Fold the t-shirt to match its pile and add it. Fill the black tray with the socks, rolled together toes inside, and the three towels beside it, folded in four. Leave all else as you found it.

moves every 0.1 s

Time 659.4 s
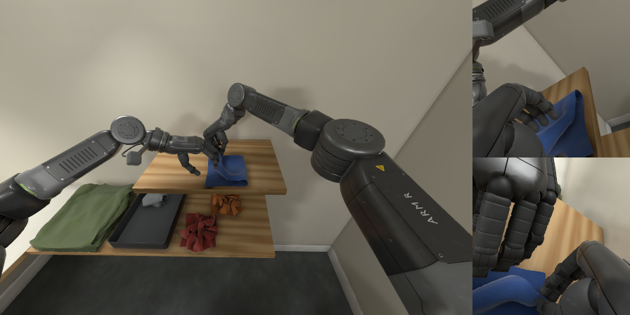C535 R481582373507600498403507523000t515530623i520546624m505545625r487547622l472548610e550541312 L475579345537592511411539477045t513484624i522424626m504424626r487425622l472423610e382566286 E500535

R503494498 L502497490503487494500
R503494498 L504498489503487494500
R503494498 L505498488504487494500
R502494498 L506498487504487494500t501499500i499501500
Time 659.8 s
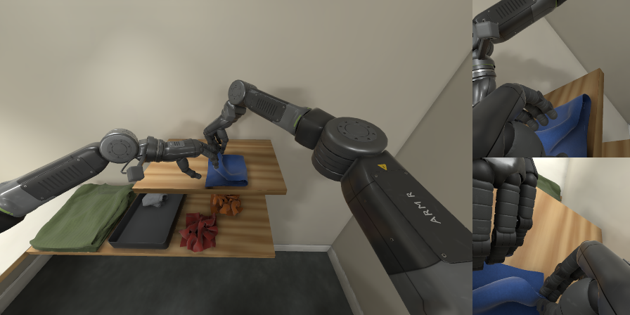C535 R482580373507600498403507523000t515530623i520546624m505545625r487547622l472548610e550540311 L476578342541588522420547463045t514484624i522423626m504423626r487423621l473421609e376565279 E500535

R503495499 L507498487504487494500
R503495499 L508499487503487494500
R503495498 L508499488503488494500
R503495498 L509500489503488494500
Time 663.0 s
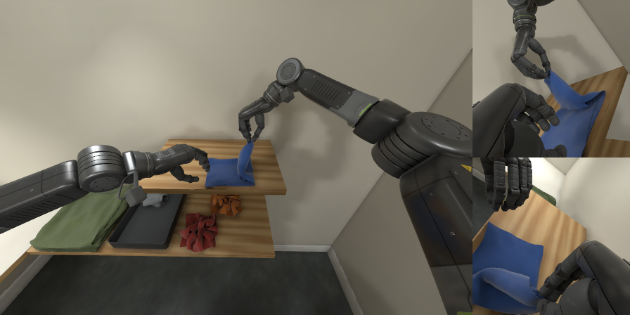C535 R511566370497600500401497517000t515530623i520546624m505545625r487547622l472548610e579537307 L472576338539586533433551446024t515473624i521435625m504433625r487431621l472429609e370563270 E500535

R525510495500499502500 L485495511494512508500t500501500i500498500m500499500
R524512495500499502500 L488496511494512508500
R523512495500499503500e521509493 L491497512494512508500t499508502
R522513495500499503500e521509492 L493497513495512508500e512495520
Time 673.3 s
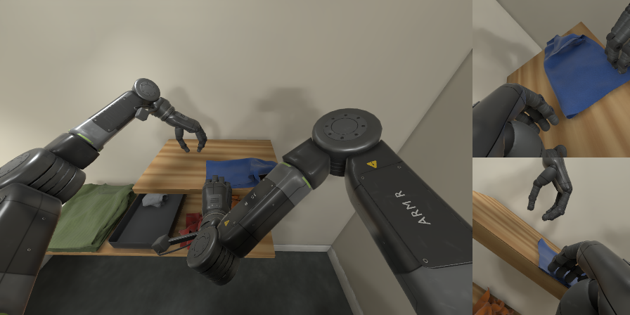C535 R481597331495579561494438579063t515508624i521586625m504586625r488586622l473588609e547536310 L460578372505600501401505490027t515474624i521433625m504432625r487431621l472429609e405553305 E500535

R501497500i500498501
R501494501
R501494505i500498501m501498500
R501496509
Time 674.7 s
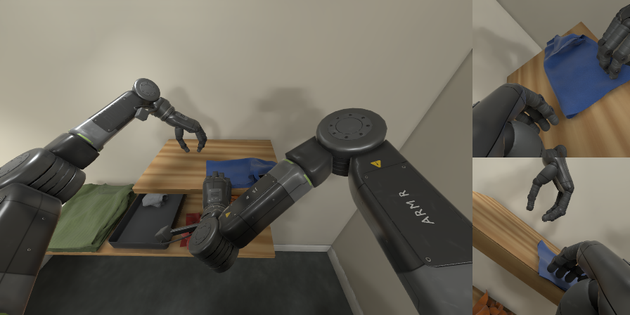C535 R481597335495579561494439579062t515508624i521585626m504585625r488586622l473588609e549536310 L460578372505600501401505490027t515474624i521433625m504432625r487431621l472429609e405553305 E500535

R501501500
R501501501
R501501501i500499499
R501501500
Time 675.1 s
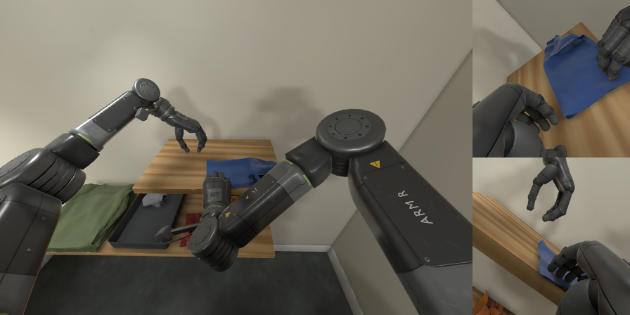C535 R480597336495579561494438578063t515508624i521586625m504586625r488586622l473588609e549537311 L460578372505600501401505490027t515474624i521433625m504432625r487431621l472429609e405553305 E500535

R501501498m500499500
R502501496i500498500
R502501495
R502502495
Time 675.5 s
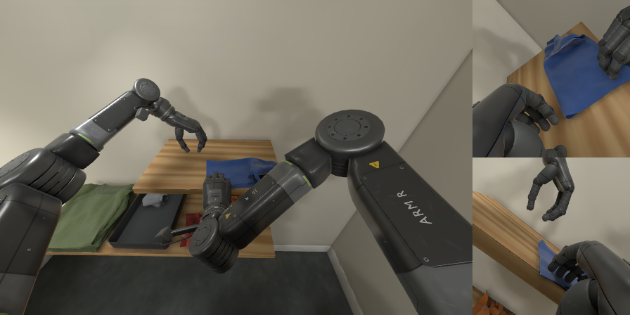C535 R481597335495579562494438578064t515508624i521587625m504587625r488586622l473588609e549537311 L460578372505600501401505490027t515474624i521433625m504432625r487431621l472429609e405553305 E500535

R501502494
R502503493i500496501m500497501
R502503493m500496500
R502504494i500495501m500495500
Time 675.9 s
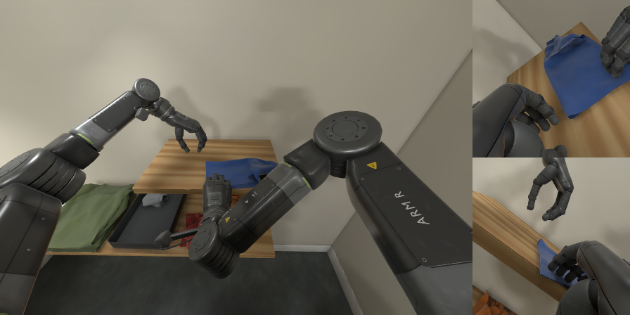C535 R481598333494578562494438578065t515508624i521588625m504589626r488586622l473588609e548538311 L460578372505600501401505490027t515474624i521433625m504432625r487431621l472429609e405553305 E500535

R501504495i500494500m500494500
R501504495i500493500m500493500
Ri500492500
Ri500491500m500492499
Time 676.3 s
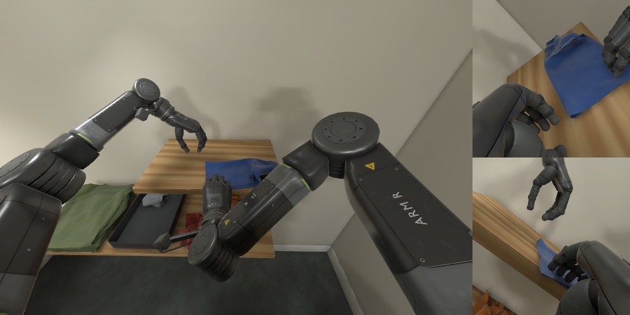C535 R481598333494578562494437578065t515508624i521588625m504588625r488586622l473588609e548538311 L460578372505600501401505490027t515474624i521433625m504432625r487431621l472429609e405553305 E500535

Ri500491500m500491499
Ri500490500m500491499
Rm500491499
R502503497t500505500i500498500m500498500r500495500l500495500
R502501498499500499500i500499500m500500501
R501499499m500501500r500495500l500495500
Rt500504500i500499500r500495500l500495500
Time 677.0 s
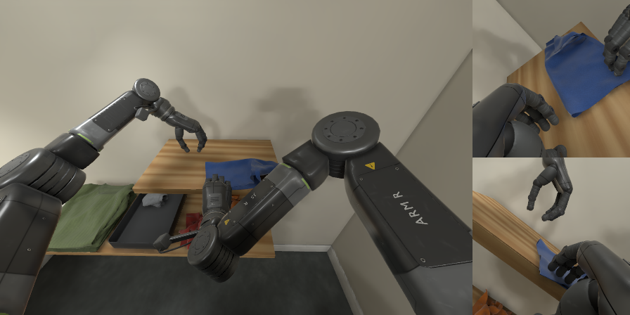C535 R481597333495578562494437578060t515513624i521588625m504588625r488583622l473582609e548538311 L460578372505600501401505490027t515474624i521433625m504432625r487431621l472429609e405553305 E500535

R501498499t500504500r500495500l500495500 L502498499
R502498499r500495500l500495500
R501497499500500500500t500503500r500495500l500495500
R501497500t500503500r500495500l500495500
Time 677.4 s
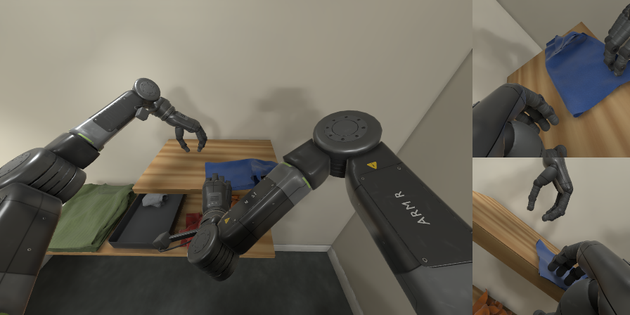C535 R481597333495578562493438578056t515516624i521587625m504588625r488580622l473576609e548537311 L460577372505600501401505490027t515474624i521433625m504432625r487431621l472429609e405553305 E500535

R501497500t500503500r500495500l500495500
R501497500501500500500t500503500r500495500l500495500
R501497500t500503500r500494500l500495500
R501497500t500503500r500494500l500495500
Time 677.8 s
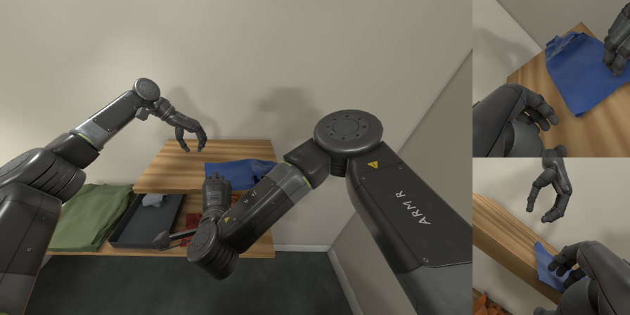C535 R481596333496578563493437577053t515520625i521587625m504588625r488574622l472569609e548537310 L460577372505600501401505490027t515474624i521433625m504432625r487431621l472429609e405553305 E500535

R501497499t500503500r500494500l500495500
R501497499t500503500r500494499l500495500
R501497499t500504500r500494499l500495500
R501497500501500500500r500494499l500495500
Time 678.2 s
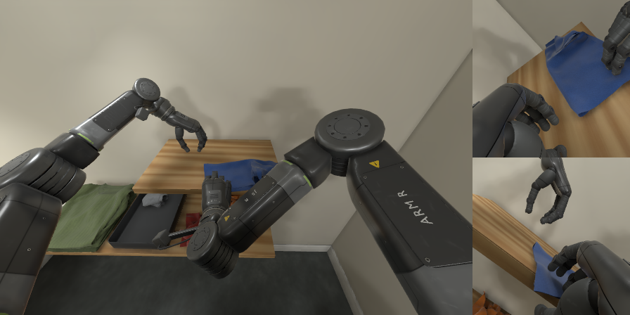C535 R481595333496578563493437577049t515524625i521587625m504588625r487568622l472563609e549536310 L460577372505600501401505490027t515474624i521433625m504432625r487431621l472429609e405553305 E500535

R501497500t500504500r500495500l500495500
R501497500t500504500r500495500l500495500
R501496499t500504500r500495500l500495500
R501496499501500501500t500504500r500495500l500495500
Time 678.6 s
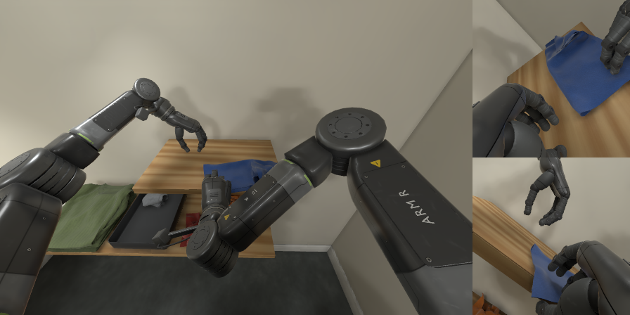C535 R481594334496577563493436577045t516528625i521587625m504588625r487564622l472557609e549536310 L460577372505600501401505490027t515474624i521433625m504432625r487431621l472429609e405553305 E500535

R502496499t499504500r500495500l500494500
R502496500t499504500r500495500l500494500
R501495500t500504500r500495500l501495500
R501496500t500504500r500495500
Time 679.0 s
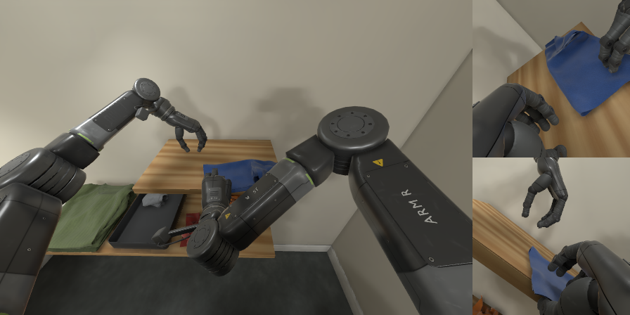C535 R481593334495577564494436576040t515533625i521587625m504588625r487557622l472550610e549535310 L460577372505600501401505490027t515474624i521433625m504432625r487431621l472429609e405553305 E500535

R501497499t500504500r500495500
R501497498t500504500r500494500
Rt500504500r500494500
Rt500504500r500494500
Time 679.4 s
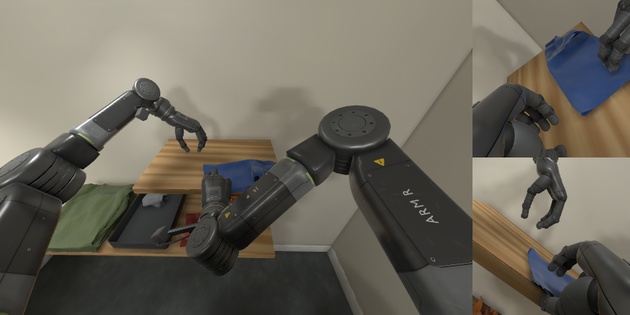C535 R481592334495577564494436576036t515537625i521587625m504588625r487551622l473549609e549535310 L460577372505600501401505490027t515474624i521433625m504432625r487431621l472429609e405553305 E500535

Rt500504500
Rt500505499
Rt500506499
Rt500505500
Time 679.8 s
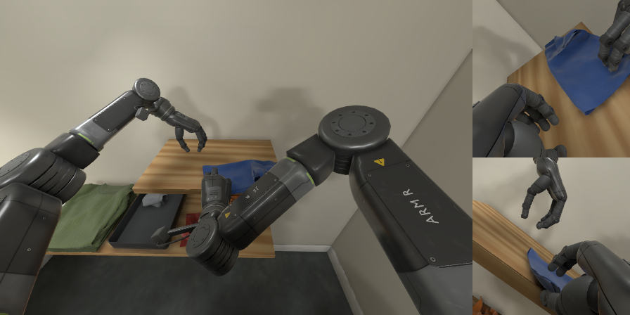C535 R481592334495577564493436576030t515542624i521587625m504588625r487547622l473549609e549535310 L460577372505600501401505490027t515474624i521433625m504432625r487431621l472429609e405553305 E500535

Rt500504500
hold
Ri500498500r500505501l498504501
Rt500504497i500495500m500498500r500533500l497526502
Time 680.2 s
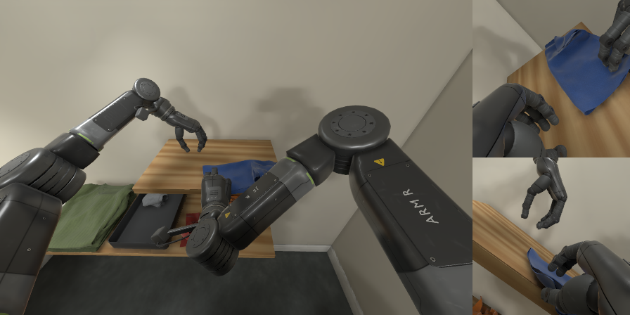C535 R481592334495577564493436576027t515546624i521587625m504588625r487548622l472550610e549535310 L460577372505600501401505490027t515474624i521433625m504432625r487431621l472429609e405553305 E500535

Rt501511495i500491500m500496500r500534499l500534500
Rt502514493i500490500m500494500
Rt501511495i500492500r501509499l503512497
Rt499489505i500499500m500498500r500495500
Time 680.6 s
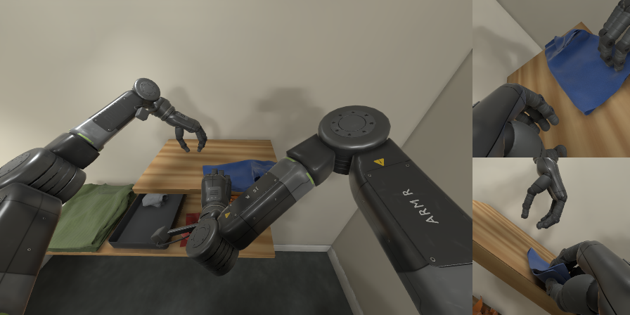C535 R481592334495577564493436576005t517559618i521576625m504582625r487581622l472582609e549535310 L460577372505600501401505490027t515474624i521433625m504432625r487431621l472429609e405553305 E500535

Rt498487506i500496500m500495500r500495500l500497499
Ri500496500r500495500l500495500
Rm500495500r500495500l500494500
Ri500496500m500495500r500495500l500494500
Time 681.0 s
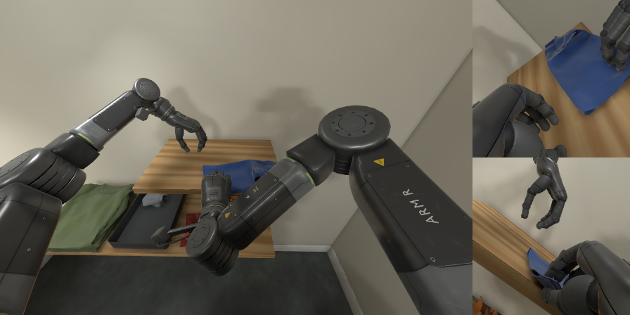C535 R481592334495577564493436576013t515546624i521572625m504577625r487573622l472577609e549535310 L460577372505600501401505490027t515474624i521433625m504432625r487431621l472429609e405553305 E500535

Ri500496500m500495500r500495500l500494500
Ri500496500m500495500r500495500l500494500
Ri500496500m500495500r500495500l500494500
Ri500496500m500495500r500495500l500495500
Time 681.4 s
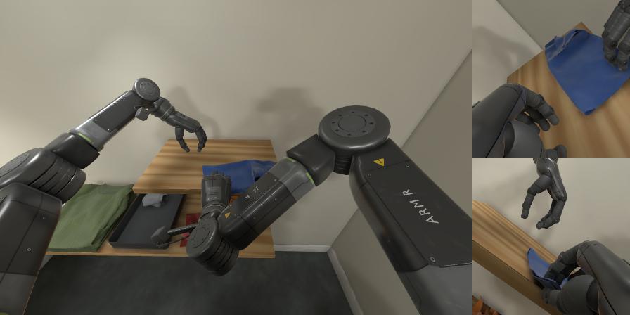C535 R481592334495577564493436576008t515546624i521567625m504571625r487567622l472569609e549535310 L460577372505600501401505490027t515474624i521433625m504432625r487431621l472429609e405553305 E500535

Rt500496500i500496500m500495500r500495500l500495500
Ri500496500m500495500r500495500l500495500
Ri500496500m500495500r500495500l500495500
Ri500496500m500495500r500495500l500495500
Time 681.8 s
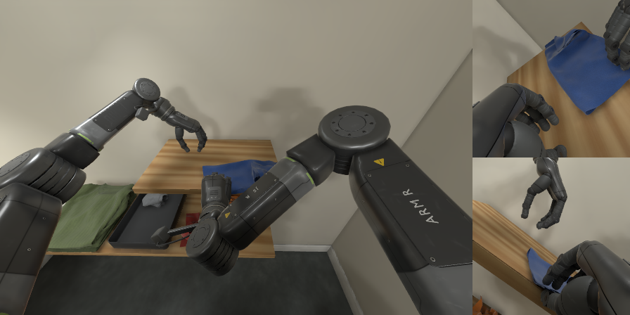C535 R481592334495577564494436576006t515542624i521562625m504565625r487561622l472563609e549535310 L460577372505600501401505490027t515474624i521433625m504432625r487431621l472429609e405553305 E500535

Rt500498500i500495500m500495500r500495500l500495500
Ri500495500m500495500r500495500l500495500
Ri500495500m500495500r500495500l500495500
Rt500498500i500495500m500495500r500494500l501495500
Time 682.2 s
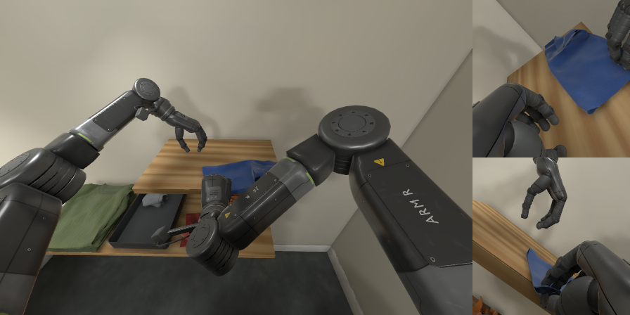C535 R481592334495577564494436576004t515540624i521558626m504559625r487555622l472557609e549535310 L460577372505600501401505490027t515474624i521433625m504432625r487431621l472429609e405553305 E500535

Ri500494500m500495500r500494500l501495500
Ri500493500m500494500r500494500l500495500
Ri500492499m500494500r500495500l500495500
Rt500501500m500493499l500496500
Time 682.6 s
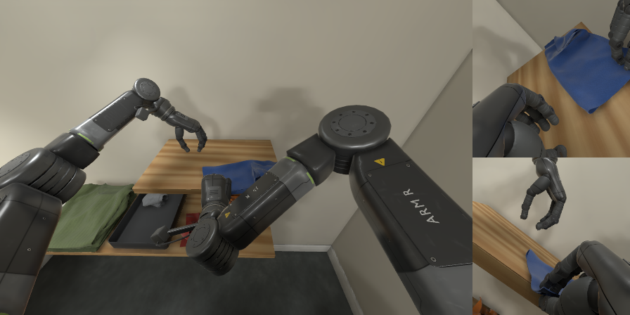C535 R481592334495576564494435576004t515536625i521554627m504556627r487549622l472552609e549535310 L460577372505600501401505490027t515474624i521433625m504432625r487431621l472429609e405553305 E500535

Ri500497499m500492499
Rm500492498
Rt501510497i499494498m500496498
Rt502518494i499490496m501494496
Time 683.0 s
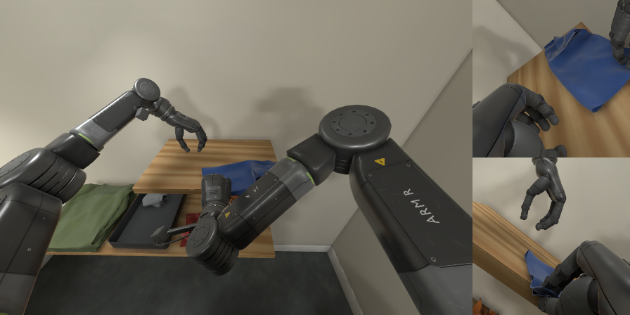C535 R481592334495576564494435576003t514534625i521550626m504552627r487547622l472549609e549535310 L460577372505600501401505490027t515474624i521433625m504432625r487431621l472429609e405553305 E500535

Rt503525491i499487494m501493495
Ri499487495m501492496
hold
hold
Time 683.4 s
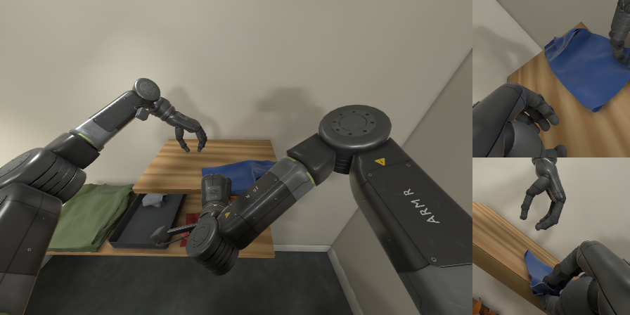C535 R481592334495576565494435576000t514537625i523549625m505553626r487547622l472549609e549535310 L460577372505600501401505490027t515474624i521433625m504432625r487431621l472429609e405553305 E500535

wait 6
L501499499
hold
L503499497500499500500
L507500493500498500500e494497497
L512501489500496500500e490499495
